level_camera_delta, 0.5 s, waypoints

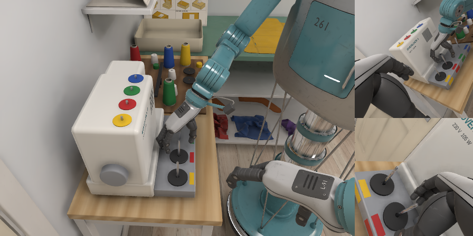R 3 534 485, 0 100 0, -89 0 -45, 63, tips 15 8 124, 21 86 125, 4 85 125. L 148 370 214, -8 96 26, 82 21 -53, 96, tips 15 12 123, 21 -106 124, 4 -106 125. Base. Camera 624, 0 66 75, 100 0 0

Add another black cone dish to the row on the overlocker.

R504450657501530500501i500501500m500501500 L500500500 B500500500
